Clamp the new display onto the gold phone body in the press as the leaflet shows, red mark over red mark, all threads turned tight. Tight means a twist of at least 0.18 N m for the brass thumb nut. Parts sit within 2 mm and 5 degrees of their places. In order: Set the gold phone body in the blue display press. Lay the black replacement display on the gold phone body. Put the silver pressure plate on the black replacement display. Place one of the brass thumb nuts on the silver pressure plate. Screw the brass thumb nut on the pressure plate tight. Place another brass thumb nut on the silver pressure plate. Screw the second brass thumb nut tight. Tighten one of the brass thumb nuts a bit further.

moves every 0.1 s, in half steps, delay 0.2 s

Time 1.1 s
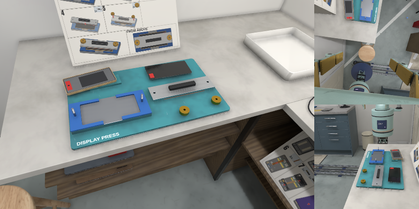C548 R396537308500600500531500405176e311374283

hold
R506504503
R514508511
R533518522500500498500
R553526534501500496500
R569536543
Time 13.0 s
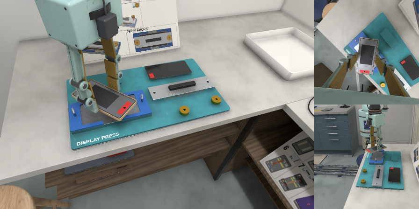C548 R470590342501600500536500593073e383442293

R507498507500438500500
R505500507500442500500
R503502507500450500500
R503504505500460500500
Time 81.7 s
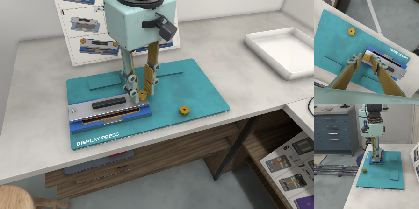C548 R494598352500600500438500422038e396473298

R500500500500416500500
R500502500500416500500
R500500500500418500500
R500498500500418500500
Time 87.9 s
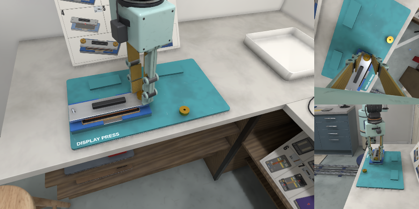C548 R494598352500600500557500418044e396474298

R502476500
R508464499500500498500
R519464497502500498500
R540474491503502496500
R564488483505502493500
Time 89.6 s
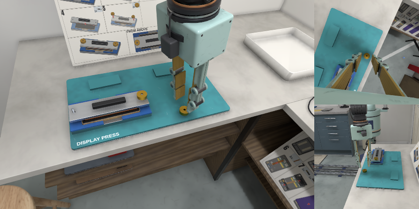C548 R523596345511599508556500417044e407500290

hold
R500510500
R502522500
R502534500
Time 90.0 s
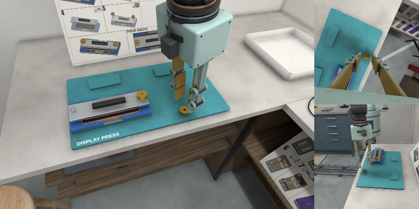C548 R524597345512599507555500417044e407499290

R502538500
R500532500
R502522500
R500510500
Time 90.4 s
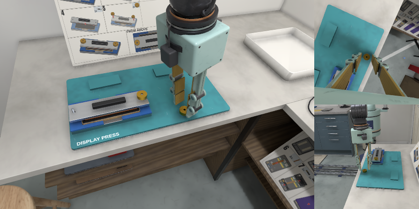C548 R524603345511599507555500417044e408504290

hold
hold
R500498500500500500460
R500500500500500500460
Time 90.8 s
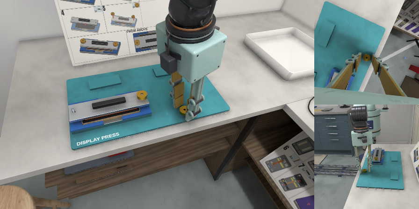C548 R524606345512599507555500417044e408504290

R500500500500500500460
hold
hold
R500500500500500500461
hold
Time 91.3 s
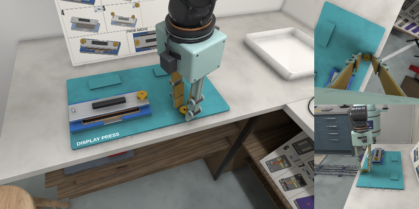C548 R524605345512599507555500417028e408504290

hold
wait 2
R500486500
R500470500
R500442500
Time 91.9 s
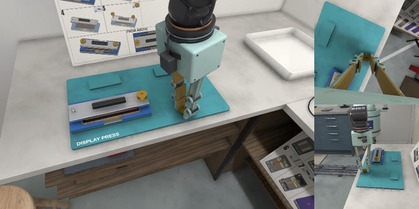C548 R524605345512599507555500417027e408504290

R496428501500498500500
R480432498500490502500
R462450495498480502500
R444472494498468502500
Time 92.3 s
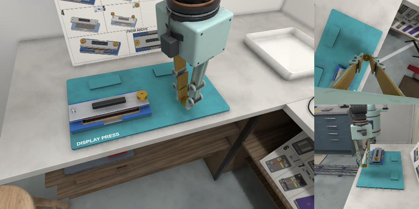C548 R522592345512599508558500418027e406493290

R428486491497458504500
R415494488497450504500
R403498488495444505500
R390496488495438505500
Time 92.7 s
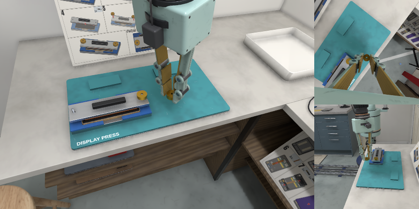C548 R509589344510599510579498438027e399467288

R388496487495436507500
R389496485497436507500
R391496486499436508500
R390500488499436508500
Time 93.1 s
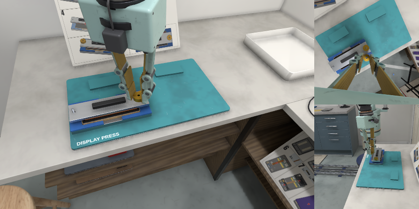C548 R486589341505599511598497479027e390446287

R390500488499434508500
R394498488501436506500
R403498488501442506500
R418502491501452506500
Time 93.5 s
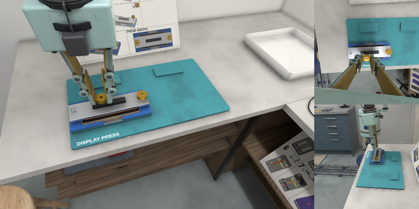C548 R461588338499599512595498530027e381433285

R444512494501466506500
R466518496499478506500
R486516499
R496512501
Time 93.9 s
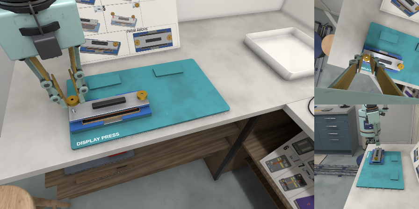C548 R450590337495599512587499550027e377428285

R500506500
hold
hold
R500504500
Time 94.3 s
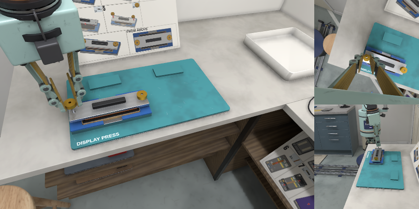C548 R450592337493599511586500551027e378429286

R500508500
R502510500
R500510498
R500510498
R500510500
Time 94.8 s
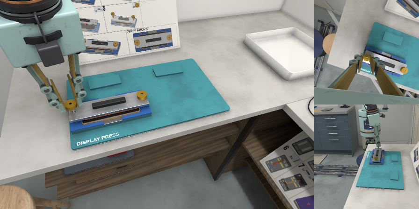C548 R450593337493599511586500551027e379430286

hold
hold
hold
hold
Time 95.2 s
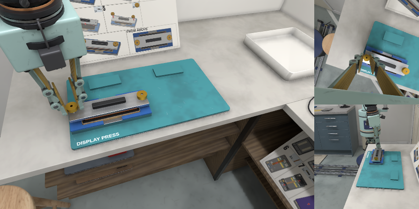C548 R450595337493599511586500550027e379431286

R500504500
R500508500
R500510500
R500506500500500500515
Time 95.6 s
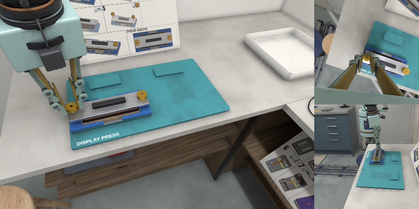C548 R450596337493599511586500550027e379431287

R500504498
hold
hold
R500498502500496498500
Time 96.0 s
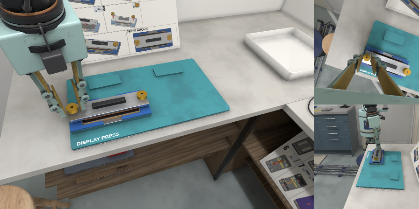C548 R450597337493599511586500551042e380432287

R500500502493474493500
R500500502486452487500
R499498504484438487500
R499498504488436490500
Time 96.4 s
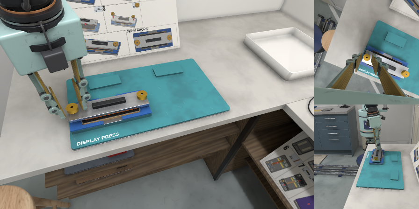C548 R450597337497600505573499569042e378432289

R500500502493436493500
R500500502496438497500
R498500500498438500500
R500500500500438500500
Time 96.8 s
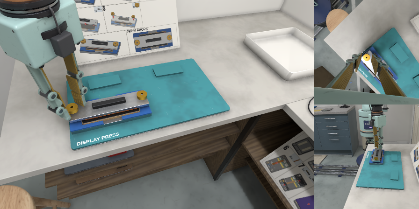C548 R450597337500600500539500592042e376431293

R500500500500438500500
R500500500500438500500
R500500500500438500500
R500500500500442500460
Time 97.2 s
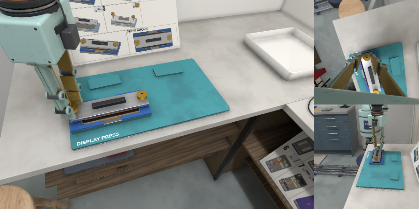C548 R450597337500600500495500600042e376431293

R500500500500464500460
R500500500500486500460
R500500500500498500463
hold
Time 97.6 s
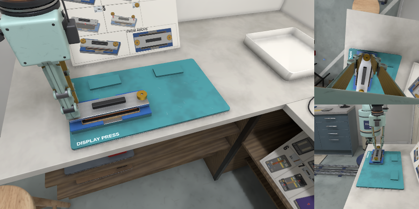C548 R450597338500600500467500594029e376431293

hold
R500500500500506500500
R500500500500536500500
R500500500500566500500
R500500498500582500500
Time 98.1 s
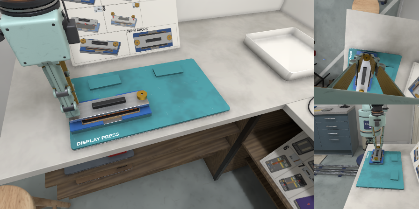C548 R450597338500600500477500597028e376432293

R500500500500586500500
R500500500500586500500
R500500500500584498500
R500500500500584498500
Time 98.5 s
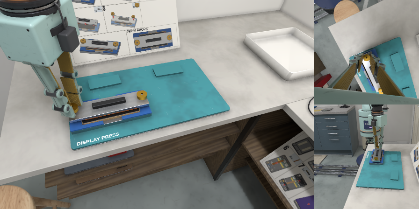C548 R450597337500600500537500593028e376432293

R500500500500584500500
R500500500500584500500
R500500500500584500500
R500500500500586500500
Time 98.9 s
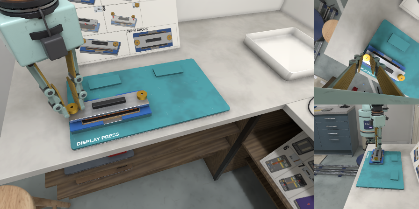C548 R450597337500600500583500555028e376431293

R500500500500586500500
R500500500502584500500
R500500500500584500500
R502500500500586500500
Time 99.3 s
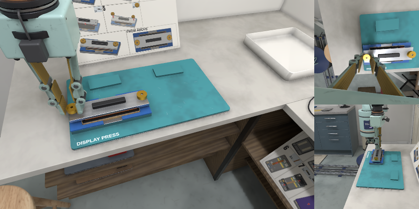C548 R449597337500600500600500496028e376431293

R502500500500586500500
R502500500500584498500
R502500500500584498500
R502500500500584500500
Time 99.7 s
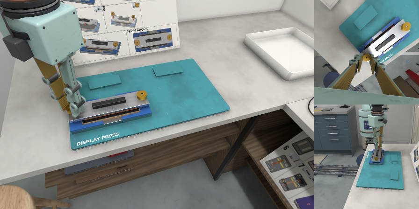C548 R449597337500600500579500439028e376432293

R502500500500586500500
R502500500500586498500
R502500500500584498500
R502500500500584500500
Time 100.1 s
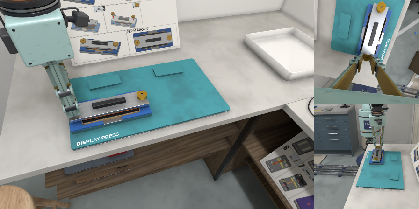C548 R449597338500600500521500402028e376432293

R500500500500584500500
R500500500500586498500
R500500500500584498500
R500500500500584500500
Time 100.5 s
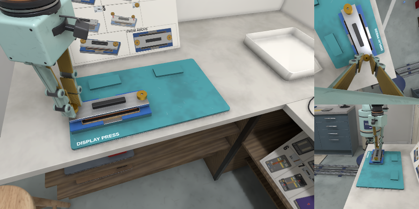C548 R450597337500600500468500405027e376431293

R500500500502584500500
R500500500502586500500
R500500500500586500500
R500500500500584500500
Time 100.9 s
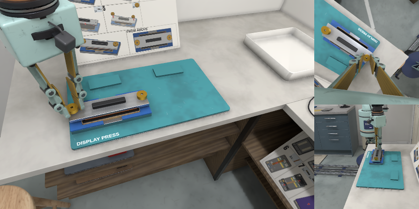C548 R450597337500600500419500441027e376432293

R500500500500584500500
R500500500500586500500
R500500500500584498500
R500500500500584498500
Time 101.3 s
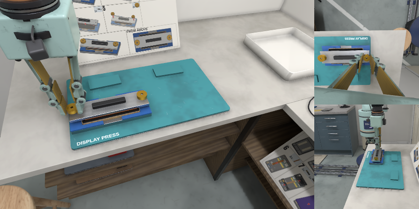C548 R449597337500600499400500499027e376432293

R502500500500584498500
R502500500500584500500
R502500500500576500500
R502500500500544498500
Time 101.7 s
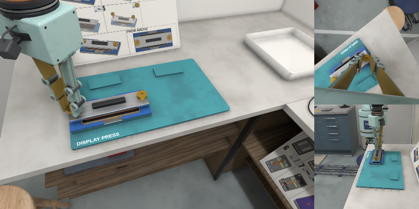C548 R449597337500600500418500557027e376432293

R502500500500514498500
hold
hold
R502500500500498500511
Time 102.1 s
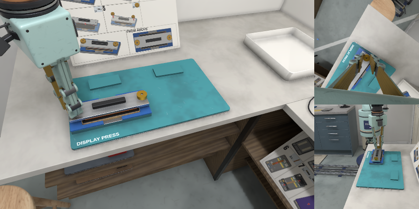C548 R449597337500600500431500572027e376431293

hold
hold
hold
hold
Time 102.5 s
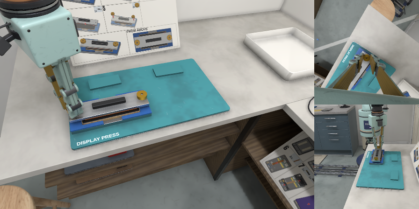C548 R450597337500600500431500572038e376432293

hold
R500498500500490500500
R500500500500460500500
R500500500500432500500
R500500500500418500500
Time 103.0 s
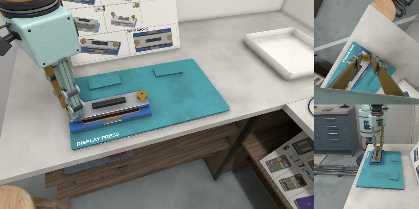C548 R450597337500600500426500568038e376432293

R500500500500416500500
R500500500500418500500
R500500500500418500500
R498500500500418500500
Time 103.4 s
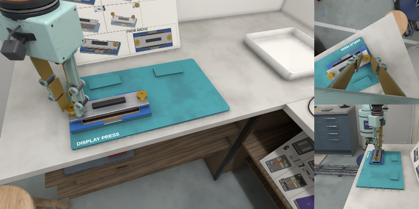C548 R450597337500600500400500508038e376432293

R498500500500418500500
R500500500500418500500
R502500500500416500500
R500500500500416500500
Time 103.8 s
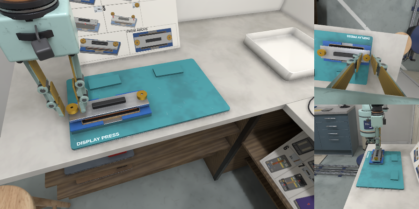C548 R449597337500600500410500457038e376431293

R500500500500418500500
R500500500500418500500
R500500500500418500500
R500500500500418500500
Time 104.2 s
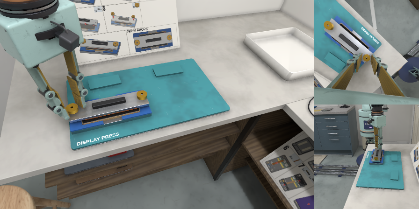C548 R450597337500600500450500413038e376431293

R500500500500418500500
R500500500498418500500
R500500500498418500500
R500500500500418500500
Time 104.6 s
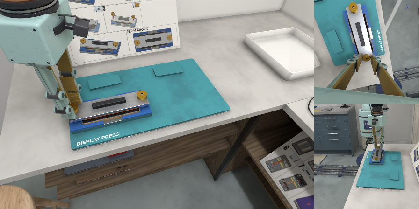C548 R450597337500600500515500401038e376431293

R500500500500416500500
R500500500500416500500
R500500500500418500500
R500500498500418500500
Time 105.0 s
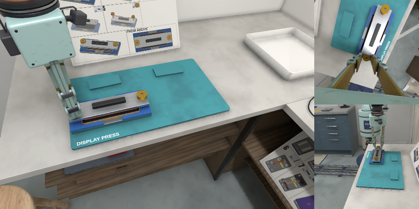C548 R450597338500600500569500428038e376431293

R500500500500418500500
R500500502500418500500
R500500500498418500500
R500500500498418500500
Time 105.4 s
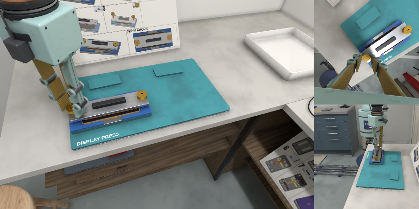C548 R450597338500600500598500480038e376431293

R500500500500416500500
R500500500500416502500
R500500498500418502500
R500500500500418500500
